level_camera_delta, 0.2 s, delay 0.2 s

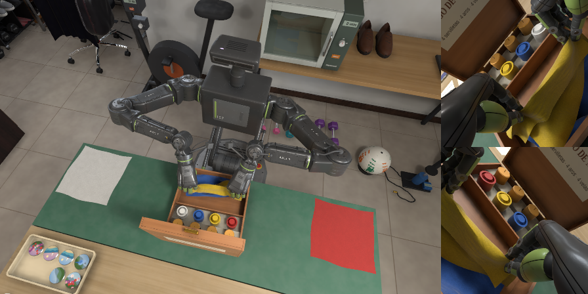R -100 1024 455, 0 100 -1, 17 -1 -98, 0, tips 15 38 126, 22 52 126, 3 54 127, -13 48 122, -28 49 109. L 70 1021 437, 0 100 0, 54 0 84, 0, tips 15 -43 125, 21 -56 127, 3 -50 125, -13 -47 122, -28 -49 109. Base. Camera 1864, 1 84 54, 100 -1 0

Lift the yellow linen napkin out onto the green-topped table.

R501469503501501499500t505540480i496478489m502488493r500500500l500500500 L499468495500500500500t504465482i499524490m502509495r500499500l500500500 B500500500
